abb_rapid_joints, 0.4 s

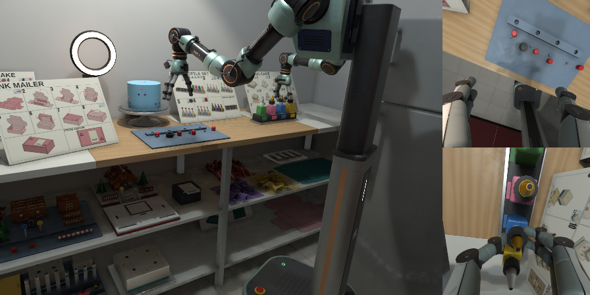R joints 19 45 68 41 -91 -7, 480 -573 132, 2 -2 -100, 99 -15 3, 22, tips 0 -20 145, 12 19 146, -12 19 146. L joints 38 -6 78 -5 -115 91, 589 196 220, 0 0 -100, 0 -100 0, 126, tips 0 75 145, 12 -74 147, -12 -74 147. Torso joints 891. Base. Camera -376 1215 466, 55 -77 -32, -80 -60 6
T_ROB_R: MoveAbsJ [18.8,45.0,67.9,41.5,-90.9,-6.6], vmax, fine, tool0;
T_ROB_R: g_MoveTo 22.5;
T_ROB_R: Set_thumb [0.0,-20.5,145.2];
T_ROB_R: Set_index [11.5,19.3,146.1];
T_ROB_R: Set_middle [-11.5,18.9,146.2];
T_ROB_L: MoveAbsJ [37.7,-5.6,77.8,-4.9,-115.5,91.4], vmax, fine, tool0;
T_ROB_L: g_MoveTo 126.1;
T_ROB_L: Set_thumb [0.0,75.1,145.5];
T_ROB_L: Set_index [11.5,-74.1,146.5];
T_ROB_L: Set_middle [-11.5,-74.1,146.5];
Set_torso [891.2];
Set_base [0.0,0.0,0.0];

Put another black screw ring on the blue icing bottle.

T_ROB_R: MoveAbsJ [19.6,44.1,67.5,39.8,-91.9,47.0], vmax, fine, tool0;
T_ROB_R: g_MoveTo 7.8;
T_ROB_R: Set_thumb [0.0,6.3,133.2];
T_ROB_R: Set_index [11.5,-1.4,138.1];
T_ROB_R: Set_middle [-11.5,-3.0,137.4];
Set_base [0.0,0.1,0.0];
